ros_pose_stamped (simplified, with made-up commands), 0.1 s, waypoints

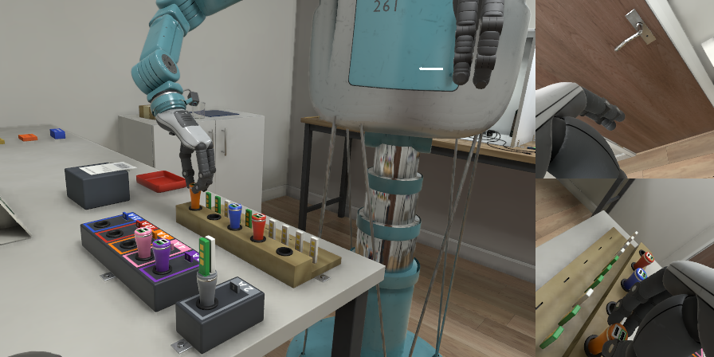R 328 -328 86, 0 0 -100, 40 92 0, 13, tips 15 33 124, 25 61 125, 6 62 125. L 464 92 310, 0 0 -100, -100 0 0, 96, tips 15 12 123, 21 -106 124, 4 -106 125. Base. Camera 947 70 313, -89 -36 -28, -39 92 4
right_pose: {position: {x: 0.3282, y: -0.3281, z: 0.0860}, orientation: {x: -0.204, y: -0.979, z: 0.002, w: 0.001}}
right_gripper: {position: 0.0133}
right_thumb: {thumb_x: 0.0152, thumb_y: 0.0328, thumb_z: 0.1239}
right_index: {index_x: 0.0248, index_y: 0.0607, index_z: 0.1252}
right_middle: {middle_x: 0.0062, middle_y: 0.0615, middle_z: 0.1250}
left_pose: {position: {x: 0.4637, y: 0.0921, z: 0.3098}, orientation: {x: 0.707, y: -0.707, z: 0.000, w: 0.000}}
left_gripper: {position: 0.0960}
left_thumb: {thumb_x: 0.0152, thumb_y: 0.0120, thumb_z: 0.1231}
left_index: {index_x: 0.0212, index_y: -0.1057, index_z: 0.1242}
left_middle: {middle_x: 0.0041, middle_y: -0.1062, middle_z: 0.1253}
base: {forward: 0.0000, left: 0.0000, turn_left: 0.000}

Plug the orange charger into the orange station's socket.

right_pose: {position: {x: 0.3394, y: -0.3278, z: 0.1260}, orientation: {x: -0.204, y: -0.979, z: 0.002, w: 0.002}}
right_gripper: {position: 0.0000}
right_thumb: {thumb_x: 0.0187, thumb_y: 0.0647, thumb_z: 0.1098}
right_index: {index_x: 0.0212, index_y: 0.0443, index_z: 0.1190}
right_middle: {middle_x: 0.0054, middle_y: 0.0457, middle_z: 0.1174}
base: {forward: 0.0000, left: 0.0001, turn_left: 0.000}
